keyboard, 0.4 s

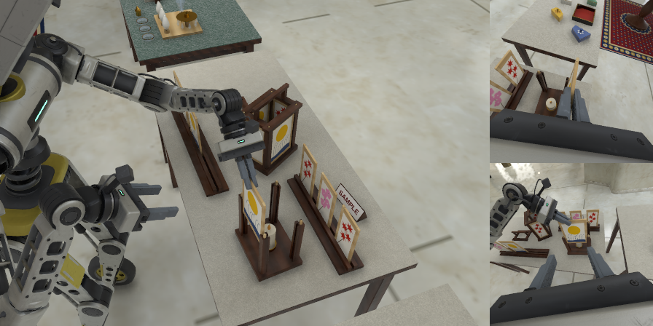R -165 689 526, 66 57 49, 60 0 -80, 59. L 18 806 668, 29 68 -67, -92 0 -40, 5. Base. Camera 1860, 0 74 67, 100 0 0

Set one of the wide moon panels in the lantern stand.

L> f68 x5
